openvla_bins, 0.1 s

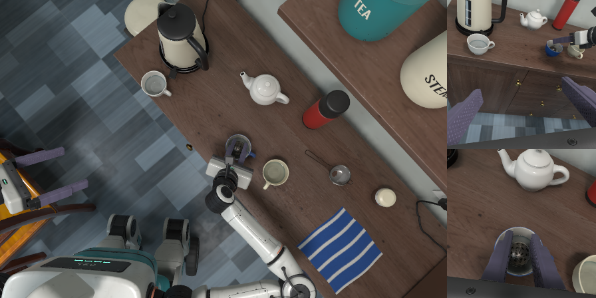R 51 -11 1052, 24 -55 80, 93 36 -3, 28. L -410 50 863, 70 -29 65, 67 60 -44, 128. Camera 1962, 0 -10 -100

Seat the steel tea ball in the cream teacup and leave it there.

128 128 133 123 126 128 56 128 128 128 128 128 128 255
